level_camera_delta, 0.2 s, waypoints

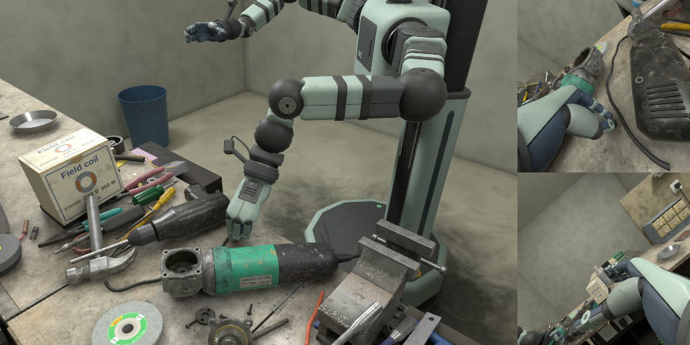R -150 254 1151, 21 -6 -98, -98 -7 -21, 81, tips 13 -10 103, 18 89 104, 3 90 105, -11 90 102. L -48 491 565, -15 99 5, 35 1 94, 0, tips 13 -32 104, 14 -45 105, 6 -37 57, -8 -34 51. Camera 505, -1 53 85, 100 1 0

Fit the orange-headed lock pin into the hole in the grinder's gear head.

R500500500500500500500 L500490499t501494498i501506498m500500498r500500498
